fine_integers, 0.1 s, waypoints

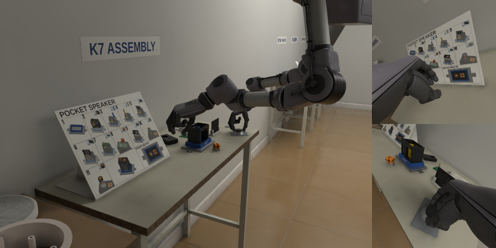R 486 -143 27, -19 21 -96, 74 67 0, 32, tips 15 22 124, 22 69 126, 5 69 125, -11 40 66, -27 38 60. L 366 409 164, 28 6 -96, -65 -73 -23, 21, tips 15 -30 124, 22 -66 126, 5 -65 125, -11 -40 66, -27 -38 60. Base. Camera -395 1158 491, 67 -69 -27, -72 -70 0
48577,-14339,2718,-11608,-26351,-1654,3166,1522,2232,12423,2242,6880,12551,500,6915,12506,-1129,3995,6610,-2704,3761,5976,36589,40913,16414,-27552,10836,-3691,2068,1513,-2980,12432,2215,-6596,12557,500,-6500,12520,-1130,-4006,6614,-2702,-3751,5958,0,0,0

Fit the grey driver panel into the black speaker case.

48581,-14347,2721,-11724,-26304,-1671,2325,1522,2632,12423,2142,6280,12551,500,6415,12506,-1130,3993,6668,-2672,3767,5988,36590,40913,16417,-27552,10836,-3691,2126,1517,-2872,12453,2215,-6682,12500,500,-6464,12514,-1129,-3984,6669,-2699,-3730,6012,0,0,0
